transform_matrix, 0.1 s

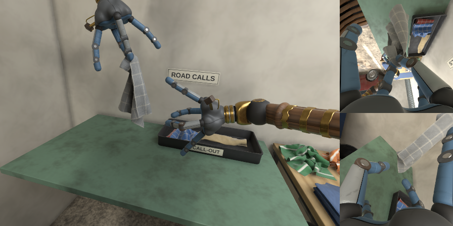R 509 -73 243, 0 97 -25, 100 0 0, 54, tips 0 -37 178, 140 0 163, 0 36 178, -144 0 159. L 533 107 450, 4 -42 -91, 77 60 -24, 0, tips 0 11 182, 115 0 177, 1 -8 183, -115 0 177. Base. Camera -42 -196 485, 90 22 -36, 26 -96 6
right matrix: -0.003 1.000 0.001 0.509 0.247 0.000 0.969 -0.073 0.969 0.003 -0.247 0.243; gripper: 0.054; thumb: 0.000 -0.037 0.178; index: 0.140 0.000 0.163; middle: 0.000 0.036 0.178; ring: -0.144 0.000 0.159
left matrix: -0.643 0.765 0.042 0.533 0.684 0.597 -0.420 0.107 -0.346 -0.241 -0.907 0.450; gripper: 0.000; thumb: 0.000 0.011 0.182; index: 0.115 0.000 0.177; middle: 0.001 -0.008 0.183; ring: -0.115 0.000 0.177
base: 0.000 0.000 0.000

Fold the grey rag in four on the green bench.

right matrix: 0.003 1.000 -0.001 0.508 0.231 0.000 0.973 -0.063 0.973 -0.004 -0.231 0.247; gripper: 0.053; thumb: 0.000 -0.037 0.179; index: 0.146 0.000 0.158; middle: 0.000 0.037 0.179; ring: -0.146 0.000 0.157
left matrix: -0.561 0.828 -0.007 0.537 0.752 0.507 -0.421 0.107 -0.345 -0.242 -0.907 0.449; thumb: 0.000 -0.008 0.172; index: 0.116 0.000 0.177; middle: 0.000 0.016 0.170; ring: -0.116 0.000 0.177
